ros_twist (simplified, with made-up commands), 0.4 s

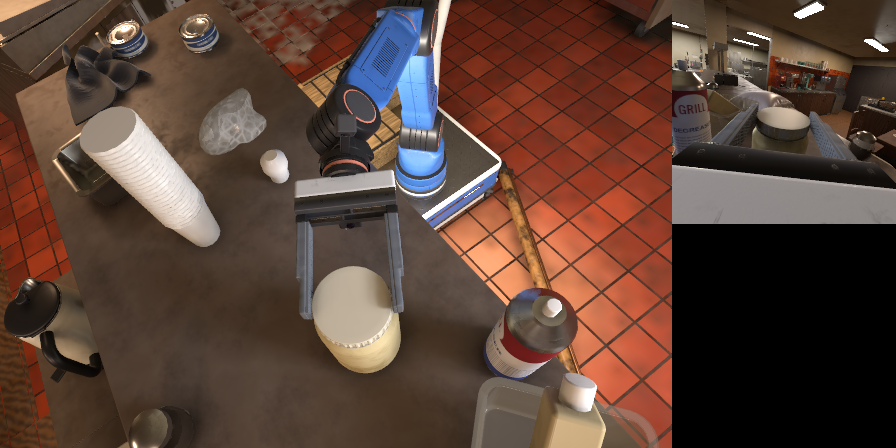R 902 -694 1328, 85 -53 0, -53 -85 0, 94. Camera 1064 -731 1791, -48 15 -86, 54 82 -16

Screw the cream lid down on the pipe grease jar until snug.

twist: {linear: {x: 0.001, y: 0.002, z: -0.001}, angular: {x: -0.02, y: 0.00, z: -0.43}}
gripper: {position: 0.083}
